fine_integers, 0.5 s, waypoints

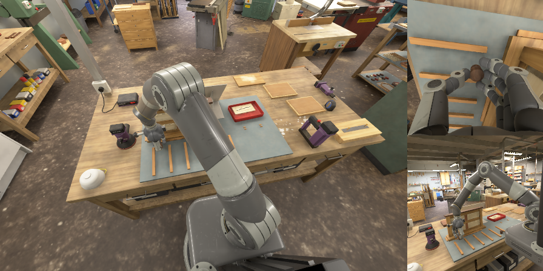R 559 310 76, 0 0 -100, 100 8 0, 26, tips 0 -22 175, 30 17 176, 0 27 179, -30 13 176. Base. Head -11 53. Camera 13 143 847, 59 -11 -80, -19 -98 0
55861,30950,7609,21249,23086,8,2633,0,-2223,17500,3034,1668,17581,0,2740,17879,-3034,1326,17585,0,0,0,-1899,9297

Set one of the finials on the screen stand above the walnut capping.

56540,32663,19462,10208,29732,-65,1145,0,-1740,17416,3034,1768,17681,0,1747,17603,-3034,1426,17685,1,1,-3,-1894,9295
